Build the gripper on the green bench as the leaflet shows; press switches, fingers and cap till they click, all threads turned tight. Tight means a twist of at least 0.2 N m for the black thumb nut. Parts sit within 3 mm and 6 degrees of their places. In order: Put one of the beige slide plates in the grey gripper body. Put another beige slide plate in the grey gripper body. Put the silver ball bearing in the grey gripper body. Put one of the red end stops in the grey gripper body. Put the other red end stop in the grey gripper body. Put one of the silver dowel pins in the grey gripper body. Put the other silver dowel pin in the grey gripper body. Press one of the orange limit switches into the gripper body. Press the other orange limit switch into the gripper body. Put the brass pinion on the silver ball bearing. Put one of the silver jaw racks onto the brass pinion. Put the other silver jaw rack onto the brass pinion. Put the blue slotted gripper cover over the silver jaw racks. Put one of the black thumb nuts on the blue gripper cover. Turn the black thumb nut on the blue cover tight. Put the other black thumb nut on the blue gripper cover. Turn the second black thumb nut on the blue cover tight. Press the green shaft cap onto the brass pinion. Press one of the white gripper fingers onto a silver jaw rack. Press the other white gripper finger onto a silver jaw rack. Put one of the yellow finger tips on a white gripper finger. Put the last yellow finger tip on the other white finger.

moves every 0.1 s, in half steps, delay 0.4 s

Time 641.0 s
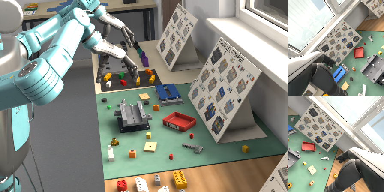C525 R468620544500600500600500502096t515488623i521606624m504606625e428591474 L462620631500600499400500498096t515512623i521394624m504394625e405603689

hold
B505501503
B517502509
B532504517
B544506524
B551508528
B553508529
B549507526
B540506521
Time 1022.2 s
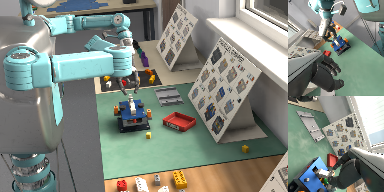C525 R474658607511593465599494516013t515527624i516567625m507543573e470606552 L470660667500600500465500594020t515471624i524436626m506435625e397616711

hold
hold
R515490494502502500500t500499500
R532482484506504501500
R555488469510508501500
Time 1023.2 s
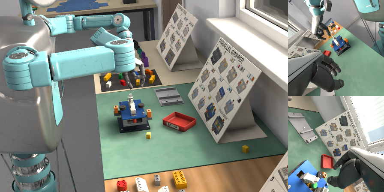C525 R484653601508595470599494509014t515526625i516567625m506544574e474602542 L470660667500600500465500594020t515471624i524436626m506435625e397616711

R507562420522520499500e504538410
R490566426520518499500e499544419
R478568439516514498500e494546437
R474570450512512500500e490546452
R480560469508508499500e492538473
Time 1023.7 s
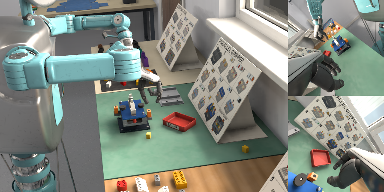C525 R495665582505599489599494489014t515526625i516567625m506544574e478604518 L470660667500600500465500594020t515471624i524436626m506435625e397616711

R490544485
R497524494
hold
hold
hold
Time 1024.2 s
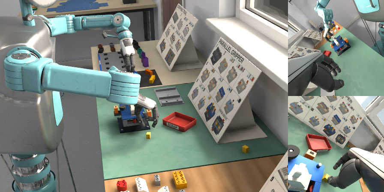C525 R490682571505600499598495480014t515526625i516567625m506544574e476614507 L470660667500600500465500594020t515471624i524436626m506435625e397616711

R500516502
R500530502
R500532500
R500524498
R500514498500502500500
hold
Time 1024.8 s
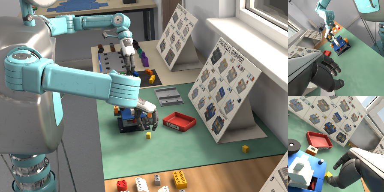C525 R490685571505600499598495480014t515526625i516567625m506544574e475617508 L470660667500600501465500594020t515471624i524436626m506435625e397616711

hold
hold
Rt500506500i500496500
hold
Rt500506500i500496500
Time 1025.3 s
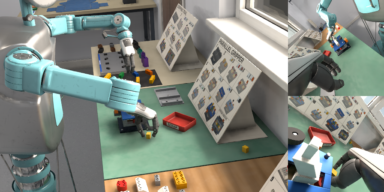C525 R490689570505600499598495479014t515526625i516567625m506544574e475619508 L470660667500600500465500594020t515471624i524436626m506435625e397616711

Rt500505500i500496500
Rt500505500i500496500
Rt500505500i500496500
Rt500501500i500499500
Rt500506498i500494498m500500499
Rt501512496i502488496m500500497
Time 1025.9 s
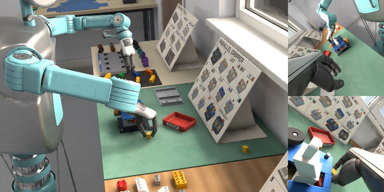C525 R490689570505600499598495479004t515534625i516562625m506544574e475619508 L470660667500600500465500594020t515471624i524436626m506435625e397616711

Rt501516494i502485494
R500492500m500500497
R500476502t501516495i502485495m500500497
R500462500m500500497e504474499
R500458500t502516494m500500497e504470497
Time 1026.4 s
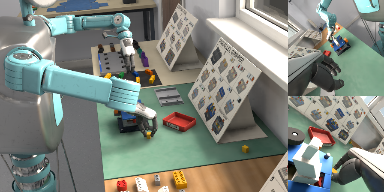C525 R490689570505600499598495479001t515536624i516560625m506544572e475619508 L470660667500600500465500594020t515471624i524436626m506435625e397616711

R500468500
R500486500m500500497
R500496500
hold
Rm500500497
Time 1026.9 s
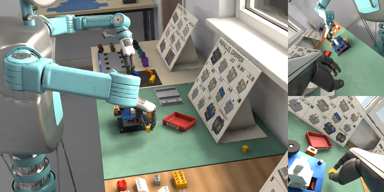C525 R490681571505600499598495479000t515537624i516560625m506544568e476614507 L470660667500600500465500594020t515471624i524436626m506435625e397616711

R504494503500494500500
R509480505500486500500
R513470510500476500500
R515470512500468500500
R516474514500464500500
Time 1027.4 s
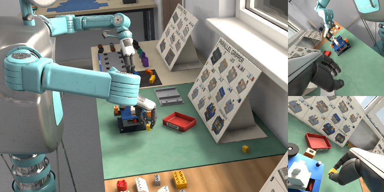C525 R490680571505600499598495481001t515537624i516560625m506544564e476613507 L470660667500600500465500594020t515471624i524436626m506435625e397616711

R516476514502464500500e497470475
R514476514502462500500
R510478513500462500500
R508480515500462500500
R506480515502462500500
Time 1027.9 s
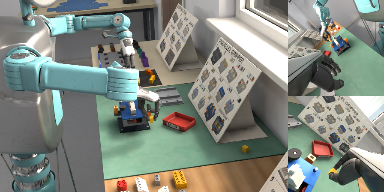C525 R494672574505600501599495509000t515537624i516560625m506544563e476606501 L470660667500600500465500594020t515471624i524436625m506435625e397616711

R504480515502462500500
R502482512502464500500e492476481
R498482514500464500500
R496482514500462500500
R494484513502462500500t501515495i503484494m500501499
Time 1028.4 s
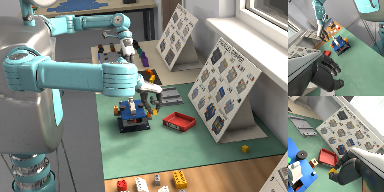C525 R496667578505600503590495543000t515537624i516560625m506544563e474601495 L470660667500600500465500594020t515471624i524436625m506435625e397616711

R494484513502462500500
R490484513500462500500
R488484513500462500500
R484486512500462502500
R482486514502462502500e499472508
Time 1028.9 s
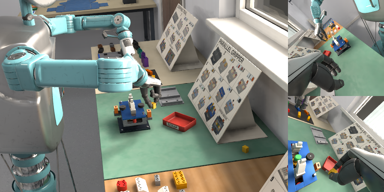C525 R495662582504600505570494571001t515536624i516560625m506545563e472595491 L470660667500600500465500594020t515471624i524436626m506435625e397616711

R480486515502462500500
R478488513500464500500
R474488513500462500500
R472488512500462500500
R470490514500462500500
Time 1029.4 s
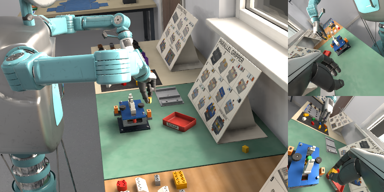C525 R491658586501600506541494591001t515536624i516560625m506545562e472589492 L470660667500600500465500594020t515471624i524436626m506435625e397616711

R468492514500462502500
R466494512500462502500
R466496512500464500500
R470502510500470500500
R475508509500476500500
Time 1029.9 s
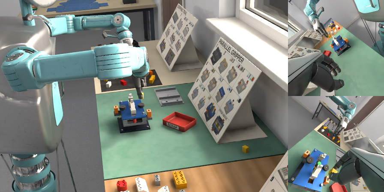C525 R483655589499600506507494600001t515536624i516560625m506545562e473589494 L470660667500600501465500594020t515471624i524436626m506435625e397616711

R483510506500484500500
hold
hold
hold
R500504498500504500500
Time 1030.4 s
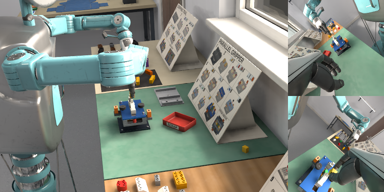C525 R476656592498600506482494598001t515536624i516560625m506545562e474594496 L470660667500600500465500594020t515471624i524436625m506435625e397616711

R500508498500508500500t503515495e498488498
R500508498
R500508500
R500510500500502500500
R500510500
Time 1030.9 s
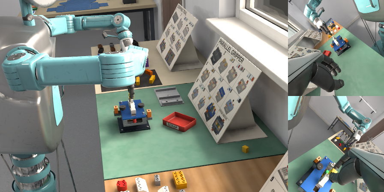C525 R476657591498600506484494599001t515536624i516560625m506545562e474593496 L470660667500600500465500594020t515471624i524436626m506435625e397616711

hold
hold
hold
R500506500
R500512500498498500500
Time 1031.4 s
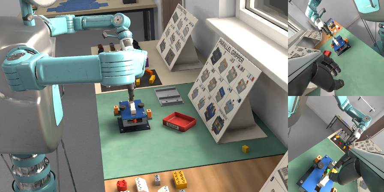C525 R476659591498600506486494599001t516536624i516559625m506545562e474594497 L470660667500600500465500594020t515471624i524436626m506435625e397616711

R500514500
R500510500
hold
R500502500
hold
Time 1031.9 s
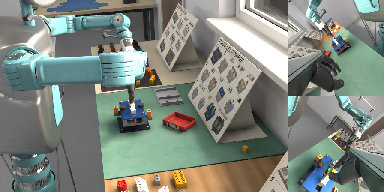C525 R476661591498600505485495599001t516536624i516559625m506545562e474595497 L470660667500600500465500594020t515471624i524436626m506435625e397616711

hold
Rt501508498i501492498
Rt500501500i500499500
Rt500499500i500501500
Rt500498500i500501500
Rt500498500i500502500
Rt500497500i500503500
Ri500503500
Rt500496500m500500502
Ri499500500m500497504
Rm500499505
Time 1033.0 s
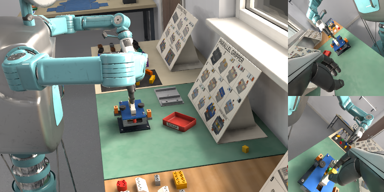C525 R476662591498600505485495599005t516533625i516562626m506545562e474595497 L470660667500600500465500594020t515471624i524436626m506435625e397616711

R500492500m500498505
R500478500m500500507
R500466500
R500460500m500501504
R500466500
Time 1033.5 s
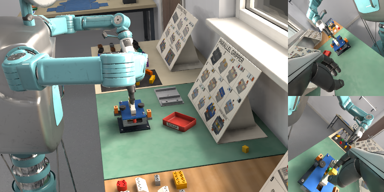C525 R476662591498600505485495599010t515529625i515564626m506543567e474595497 L470660667500600500465500594020t515471624i524436626m506435625e397616711

R500484500m500501502
hold
Rm500500501
hold
R509492495500502500500t500497500i500503500
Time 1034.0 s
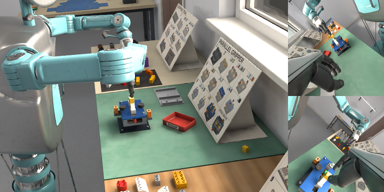C525 R476653591498600505485495599010t515529625i515564626m506543573e474591496 L470660667500600500465500594020t515471624i524436626m506435625e397616711

R522474489500506500500
R543468477500514500500e490482481
R567476465500522500500e488486472
R583492454500526500500e488502468
R583508454500528500500e491510475
R568522463500522500500e494510483
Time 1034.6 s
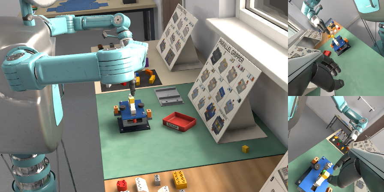C525 R479650590498600505488495599013t515527625i515566626m506544574e473589494 L470660667500600500465500594020t515471624i524436626m506435625e397616711

R544530476500514498500e497514490
R522526489500508498500
R509514495
hold
hold
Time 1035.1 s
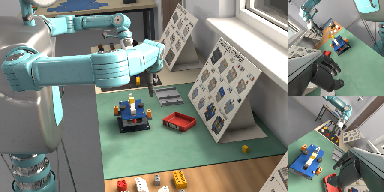C525 R498651579499600506510494599014t515526625i515567626m506544574e471592488 L470660667500600500465500594020t515471624i524436626m506435625e397616711

hold
R500500500
R501500496 L504500497 B500500502
R501500490500502500500 L507500491500502500500 B500500505
R500500484500504500500 L512500487500504500500 B500500508
R501500480500504500500 L514500486500504500500 B500500511
